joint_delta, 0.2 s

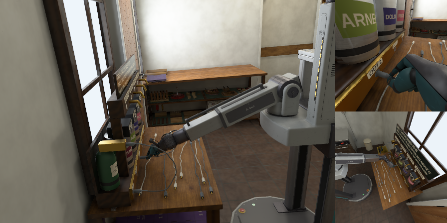R joints -4 69 168 -56 -46 135, 794 -57 44, 62 5 -78, 8 -100 1, 0, tips 14 49 119, 15 64 122, 6 38 79, -8 28 65, -17 31 57. Torso joints 686. Base. Camera 620 1231 798, 2 -94 -34, -100 1 -8

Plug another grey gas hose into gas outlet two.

R500502509501503497500t504523487i504476492m501498498r500500499l500500501 B500500500
